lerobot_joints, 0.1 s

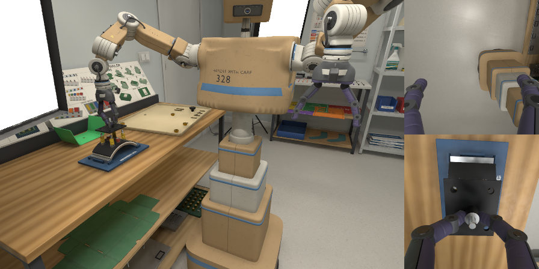R joints -41 132 19 95 -56 28 37, 379 -478 160, 0 2 -100, 1 100 2, 12, tips 0 -14 145, 0 15 146. L joints 144 35 -134 100 -75 39 -126, 389 332 285, 0 0 -100, 0 -100 0, 126, tips 0 75 146, 0 -74 147. Torso joints 500. Base. Camera 1058 296 485, -83 -41 -38, -43 90 -2
{"right_j1.pos": -40.5, "right_j2.pos": 132.0, "right_j3.pos": 18.7, "right_j4.pos": 95.3, "right_j5.pos": -55.5, "right_j6.pos": 27.8, "right_j7.pos": 36.8, "right_grip.pos": 10, "right_thumb_x.pos": 0.0, "right_thumb_y.pos": -14.5, "right_thumb_z.pos": 145.1, "right_index_x.pos": 0.0, "right_index_y.pos": 14.6, "right_index_z.pos": 146.2, "left_j1.pos": 143.7, "left_j2.pos": 35.0, "left_j3.pos": -133.6, "left_j4.pos": 100.3, "left_j5.pos": -74.6, "left_j6.pos": 38.5, "left_j7.pos": -125.7, "left_grip.pos": 100, "left_thumb_x.pos": 0.0, "left_thumb_y.pos": 74.6, "left_thumb_z.pos": 146.0, "left_index_x.pos": 0.0, "left_index_y.pos": -74.0, "left_index_z.pos": 146.6, "t1.pos": 500.0, "forward.pos": 0.0, "left.pos": 0.0, "turn_left.pos": 0.0}

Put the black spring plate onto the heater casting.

{"right_j1.pos": -41.2, "right_j2.pos": 131.2, "right_j3.pos": 18.5, "right_j4.pos": 94.8, "right_j5.pos": -54.6, "right_j6.pos": 27.8, "right_j7.pos": 36.1, "right_grip.pos": 0, "right_thumb_x.pos": 0.0, "right_thumb_y.pos": 16.7, "right_thumb_z.pos": 127.0, "right_index_x.pos": 0.0, "right_index_y.pos": -32.3, "right_index_z.pos": 111.2, "left_j1.pos": 143.7, "left_j2.pos": 35.0, "left_j3.pos": -133.6, "left_j4.pos": 100.3, "left_j5.pos": -74.6, "left_j6.pos": 38.5, "left_j7.pos": -125.7, "left_grip.pos": 100, "left_thumb_x.pos": 0.0, "left_thumb_y.pos": 74.6, "left_thumb_z.pos": 146.0, "left_index_x.pos": 0.0, "left_index_y.pos": -74.0, "left_index_z.pos": 146.6, "t1.pos": 500.1, "forward.pos": 0.0, "left.pos": 0.0, "turn_left.pos": 0.0}
